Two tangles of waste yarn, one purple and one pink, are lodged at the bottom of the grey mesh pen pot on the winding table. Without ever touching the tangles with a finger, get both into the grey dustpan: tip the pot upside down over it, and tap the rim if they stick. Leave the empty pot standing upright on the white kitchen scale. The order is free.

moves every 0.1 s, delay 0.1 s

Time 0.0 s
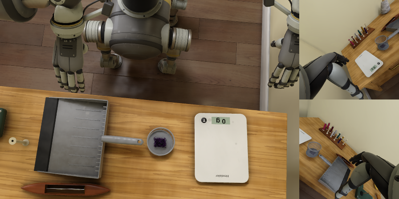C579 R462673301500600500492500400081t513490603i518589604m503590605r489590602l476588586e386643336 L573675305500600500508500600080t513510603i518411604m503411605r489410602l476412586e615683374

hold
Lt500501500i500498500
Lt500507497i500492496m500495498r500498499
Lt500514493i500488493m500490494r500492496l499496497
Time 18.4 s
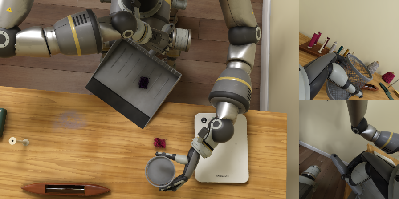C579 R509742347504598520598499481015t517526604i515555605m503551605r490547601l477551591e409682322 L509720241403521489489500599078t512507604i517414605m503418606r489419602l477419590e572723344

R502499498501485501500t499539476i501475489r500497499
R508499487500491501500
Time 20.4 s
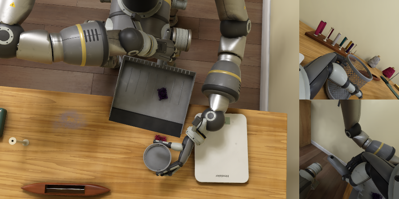C579 R512741338501598521600500495016t514525604i519554605m504552605r490550602l477551591e416672318 L508738253402519489489499599080t512508604i517413605m503418606r489418603l477419590e570732356

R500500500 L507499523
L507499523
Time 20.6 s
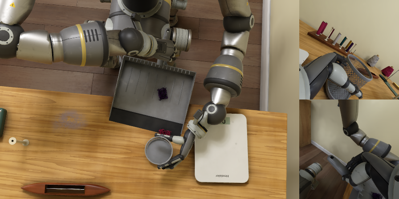C579 R512741338501598521600500495016t514525604i519554605m504552605r490550602l477551591e416672318 L510738258402519489489499599080t512508604i517413605m503418606r489418603l477419590e573732361

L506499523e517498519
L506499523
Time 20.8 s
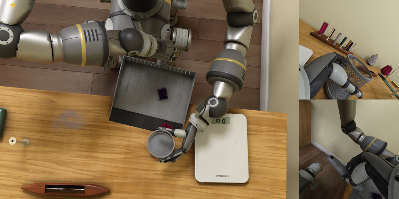C579 R512741338501598521600500495016t514525604i519554605m504552605r490550602l477551591e416672318 L511738263402519489489499599080t512508604i517413605m503418606r489418603l477419590e576732365

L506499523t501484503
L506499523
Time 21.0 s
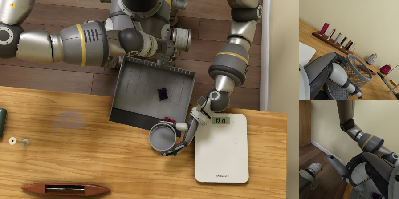C579 R512741338501598521600500495016t514525604i519554605m504552605r490550602l477551591e416672318 L512738268402519489489499599079t512507604i517413605m503418606r489418603l477419590e579731369

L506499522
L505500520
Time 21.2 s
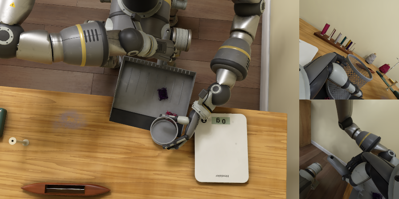C579 R512741338501598521600500495016t514525604i519554605m504552605r490550602l477551591e416672318 L513737273402519489489499599079t512507604i517413605m503418606r489418603l477419590e582731374

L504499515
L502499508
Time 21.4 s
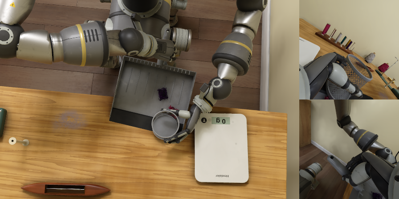C579 R512741338501598521600500495016t514525604i519554605m504552605r490550602l477551591e416672318 L514737276402519489489499599079t512507604i517413605m503418606r489418603l477419590e583730377

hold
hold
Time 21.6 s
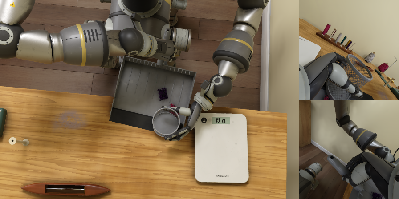C579 R512741338501598521600500495016t514525604i519554605m504552605r490550602l477551591e416672318 L514737277402518489489499599079t512507604i517413605m503418606r489418603l477419590e583730378

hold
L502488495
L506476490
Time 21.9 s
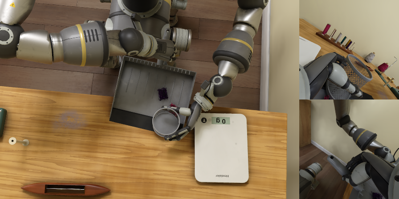C579 R512741338501598521600500495016t514525604i519554605m504552605r490550602l477551591e416672318 L514737277402518490489499599079t512507604i517413605m503418606r489418603l477419590e584730377

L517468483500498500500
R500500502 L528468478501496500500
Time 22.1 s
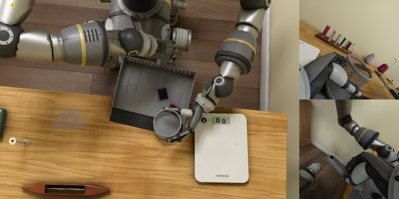C579 R512741338501598521600500495016t514525604i519554605m504552605r490550602l477551591e416672318 L516731274402518489489499599079t512507604i517413605m503418606r489418603l477419590e587727374

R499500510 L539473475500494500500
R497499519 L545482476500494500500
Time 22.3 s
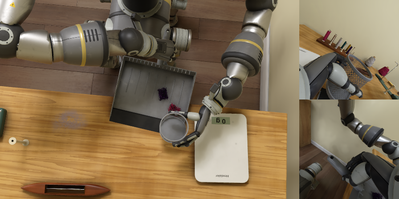C579 R512742339501598521600500495016t514525604i519554605m504552605r490550602l477551591e416672318 L523724269403519486485499599079t512507604i517413605m503418606r489418603l477419590e591723371

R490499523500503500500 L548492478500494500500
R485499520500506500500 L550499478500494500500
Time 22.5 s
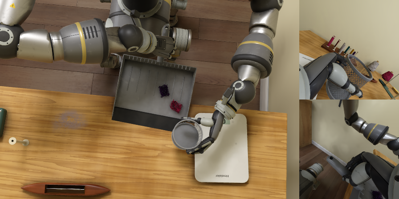C579 R511741344501598521600500495016t512525604i519554605m504553605r490551603l477551591e413675319 L533721264403519482481499598079t512507604i517413605m503418606r489418603l477419590e592722370

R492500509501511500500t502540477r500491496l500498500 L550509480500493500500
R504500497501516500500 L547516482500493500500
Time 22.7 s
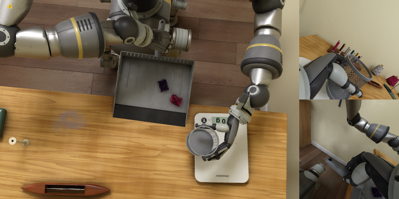C579 R507741347502598520599500489016t510524604i519552605m504553605r490553603l477552592e410679321 L544722260404519477477499597079t512507604i517413605m503418606r489418603l477419590e591722370

R508500488500519500500 L537523486500495500500
R504499483500519500500 L524524491
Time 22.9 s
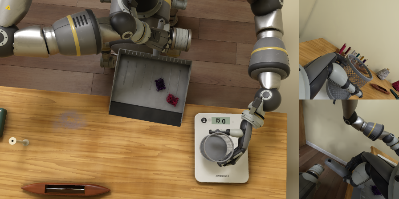C579 R509741346505598520597500476016t510524604i519552605m504553605r489552603l477552592e410684322 L554726256406519473472499596079t512507604i517413605m503418606r489418603l477419590e589724369

R500500479500519500500 L512521495500499500500
R498500475500519500500t505541477l501496499 L506517498
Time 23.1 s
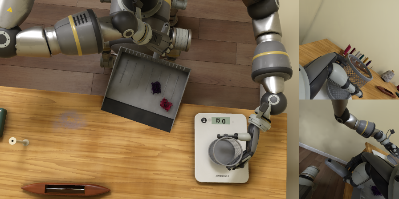C579 R510741342507598519593500463016t510524604i519552605m504553605r489552603l477552592e409687323 L558731255406519472471499596079t512507604i517413605m503418606r489418603l477419590e587725367

R495500472500518499500 L502514500500499500500
R492500468500518499500 L501510500
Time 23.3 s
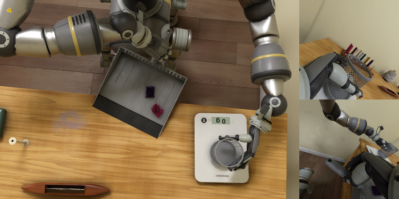C579 R510741336510598518587500451016t510524604i519552605m504553605r489552602l477552592e407688325 L559734255406518471471499596079t512507604i517413605m503418606r489418603l477419590e585726367

R488500465500519500500t506541477r501491497 L499505500
R487499462500519500500 L500502500
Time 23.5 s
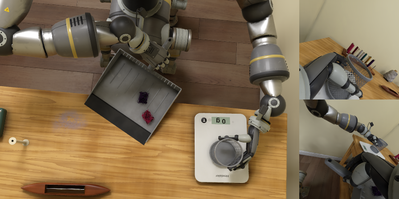C579 R508741329513598517580500440016t510524604i519552605m504553605r489552602l477551592e405689326 L559736255406518471470499595079t513507604i517413605m503418606r489418603l477419590e585727367

R484500459500518500500 L500501500
R482500457500518500500 Lt499484503i501506502r500504501
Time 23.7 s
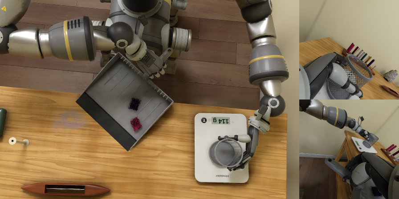C579 R505741321515598515571500429016t511524604i519552605m504552605r489552602l477551592e403689327 L559736255406518471470499595079t513507604i517413605m504418606r490418603l477419590e584727367

R480500454500518500500
R479500453500518500500e492495502
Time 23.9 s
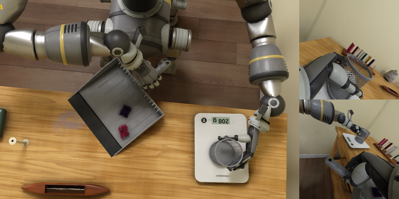C579 R502742311516598513561500421016t511524604i519552605m504552605r489552602l477551592e401689328 L559736255406518471470499595079t513508604i518413605m504418606r490418603l477419590e584727367

R477499453500518500500t506541477e494494502 Lr500503500
R476499453500518500500e495496502
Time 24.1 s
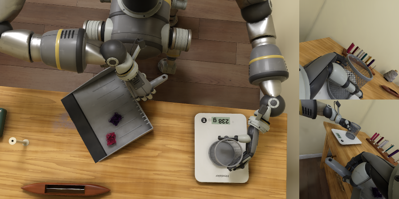C579 R497742301518598511550501413016t511524604i519552605m504552605r489552602l477550592e399688328 L559736255406518471470499595080t513508604i518413605m504418606r490418603l477419590e584727367

R476500453500517500500e497498501
R475501454500517500500e499498499
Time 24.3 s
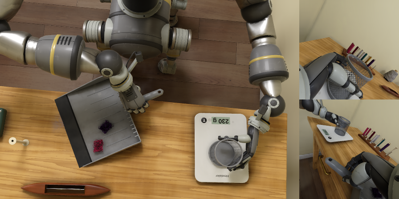C579 R492741291519598509538501407016t512524604i519552605m504552605r489551602l477550592e399687329 L559736255406518471470499595080t513508604i518413605m504418606r490418603l477419590e584727367

R474502454499517500500e500498499
R474502456499516500500
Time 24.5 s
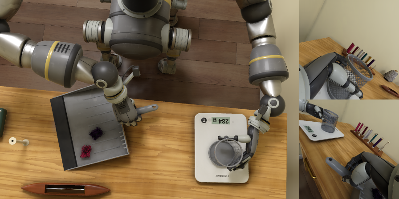C579 R487742281520598506526501403016t512524605i519552605m504552605r489551602l477550591e399687328 L559736255406518471470499595080t513508604i518413605m504418606r490418603l477419590e585727367

R479502464500513500500
R484503473500511500500t505541476i497477488m501490495l499499500
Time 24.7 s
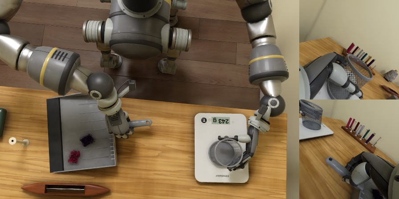C579 R482742271520598504515500401016t513524605i519552605m504552605r489550602l478549591e399686328 L559736255406518471470499595080t513508604i518413605m504418606r490418603l477419590e584727367

R488503482500508500500
R491503488500505500500
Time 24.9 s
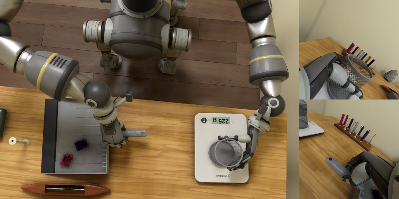C579 R480742266521598502508500400016t513524605i519552605m504552605r490550602l477549591e400686328 L559736255406518471470499595080t513508604i518413605m504418606r490418603l477419590e584727367

R495502494
Rm499491496l501501500
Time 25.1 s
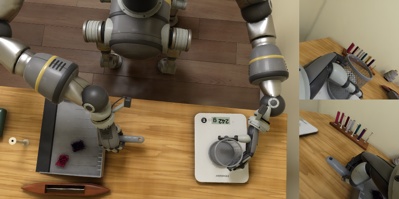C579 R478742264521598502505501400016t514524605i519552605m505552605r490550602l477549591e400686327 L559736255406518471470499595080t513508604i518413605m504418606r490418603l477419590e584727367

hold
hold
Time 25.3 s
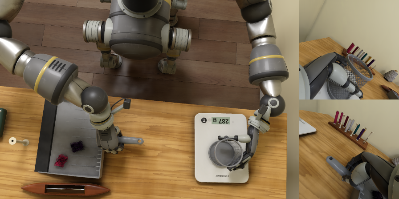C579 R478742264521598502505501400016t514524604i519553605m504552605r490550602l477549591e400686327 L559736255406518471470499595080t513508604i518413605m504418606r490418603l477419590e584727367

R500503500t501523491i498488495m500495498r501497499l500499500 Lt499492502i500503501m500503500r500502500
Rt500499500i500499500m501500500r500499500l499499500 Lt500501500i500501500m500501500r500500501l500499500
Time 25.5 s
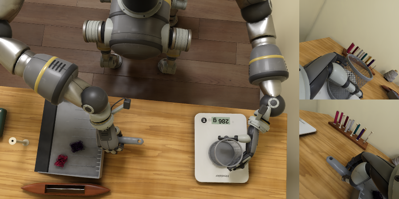C579 R478742264521598502505500400016t514524604i519553605m504552605r490550602l478550591e400686327 L559736255406518471470499595080t513508604i518413605m504418606r490418603l477419590e584727367

Ri501500500r500501500l499500500 Li500499500m500499500r500499500
R500502501500500500500i501501500m501501500l500501500
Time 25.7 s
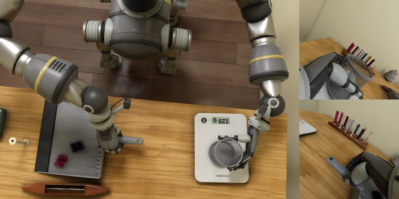C579 R478742263521598501505500400019t514522605i518553605m504552605r490550602l477549591e400686327 L559736255406518471470499595080t513510603i518413605m504418606r490418603l477419589e584727367

Rt500501500i500501500m500501500r500502500l500502500 Lt500499500i500498499m500498500r500498500l500499499
Rt500500499i500501500m500502500l500502500 Li500498499m500498500r500498500l500498499
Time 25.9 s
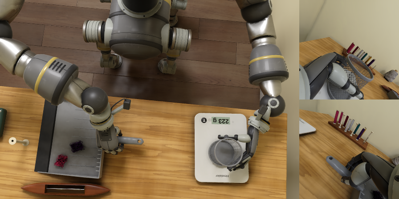C579 R478743264521598501505500400020t514521605i519554605m505553605r490551602l477550591e400687327 L559736255406519471470499595080t513511603i518412605m504417606r490417603l477419589e585727367

Rt500496499i500505500m500505500r500505500l500506500 Lt500504498i500493496m500494499r500494499l500496498
Rt499492499i499510500m500509500r500510500l500509500 Lt500509495i500486492m500489496r500489496l500492496
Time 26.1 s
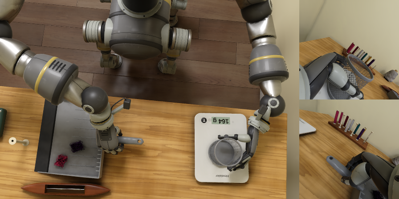C579 R478743264521598501505500400022t514521604i519555605m505554605r490552602l477551591e400687327 L559736255406519471470499595080t513511603i518413605m504415606r490415603l477417588e585727367

Rt499492500i499512500m499511500r500512500l499511501 Lt499511494i499484490m500486494r500489495l500488492
Rt499492500i499512500m499512500r500511500l500512500 Lt499509494i500487491m500488493r500488494l499487490
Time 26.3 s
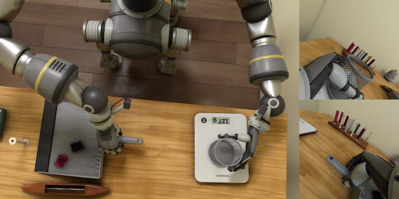C579 R478743264521598501505500400032t513516604i519562605m505560605r490559602l477557592e400687327 L559736255406519471470499595080t513516600i518405602m504408604r490408601l477412586e585727367

Rt500494500r500509500l500512500 Li500496496r500492495
Ri500503500 Lt500501499i500501500
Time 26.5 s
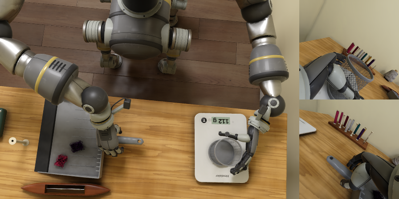C579 R478743264521598501505500400044t513512604i518569605m504567605r490566602l477565592e400687328 L559736255406519471470499595080t512522597i518397596m504401599r490402597l477405581e585727367

Ri500499500 Lr500498498
hold
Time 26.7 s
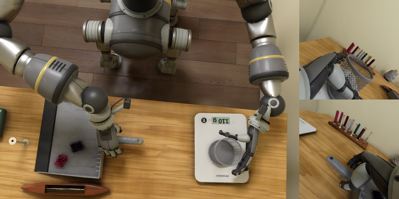C579 R478743264521598501505500400049t513509604i518571605m504570605r490569602l477571592e400687328 L559736255406519471470499595080t512522596i518398596m504399598r489399595l477404579e585727367

hold
hold
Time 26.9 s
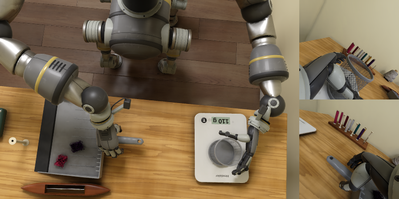C579 R478743264521598501505500400048t513509604i518569605m504570605r490570602l477571592e400687328 L559736255406518471470499595080t512522596i518399597m504399598r489398595l477403579e585727367

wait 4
R500496500 L505498501
R500487500 L512493504
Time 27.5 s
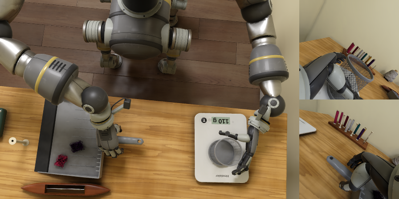C579 R478742264521598501505500400048t513509604i518569605m504570605r490570602l477571592e400686327 L560736255406518471470499595080t512522596i518399597m504399598r489398595l477403579e585727367

R500473502 L520483506
R501458506 L526473507e521484506
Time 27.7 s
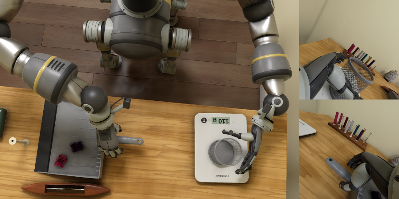C579 R478737264521598501505500400048t513509604i518569605m504570605r490570602l477571592e399684327 L564733256406518471470499595080t512522596i518399597m504399598r489398595l477403579e587725369

R501450512 L527464507e524480506
R502449517 L524460507e523480506
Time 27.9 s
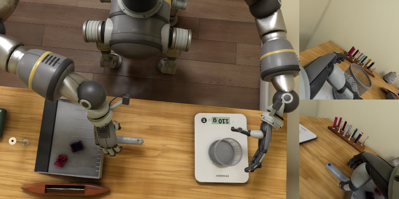C579 R478727266521598501505500400048t513509604i518569605m504570605r490570602l477571592e397678327 L570725258406519471470499595080t512522596i518399597m504399598r489398595l477403579e593721370

R502456518 L518462506e520482504
R502465517 L513467503e516484502
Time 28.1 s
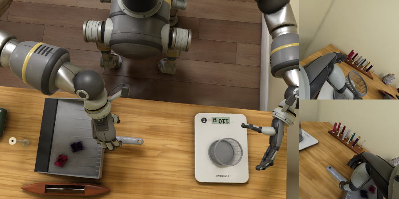C579 R479717270521598501505500400048t513509604i518569605m504570605r490570602l477571592e395674327 L574717259406519471470499595080t512522596i518399597m504399598r489398595l476403578e597717371

R501477513 L508478502e510489501
R501489507 L504490501e504495500
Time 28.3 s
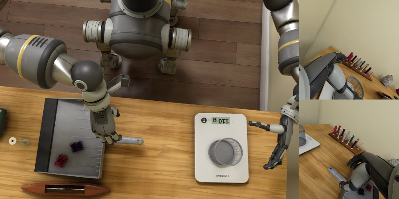C579 R479711273521598501505500400048t513509604i518569605m504570605r490570602l477571592e394671327 L576712260406519471470499595080t512522596i518399597m504399598r489398595l476402578e599714372

Le501499500
R500500499500500500500 L500501499
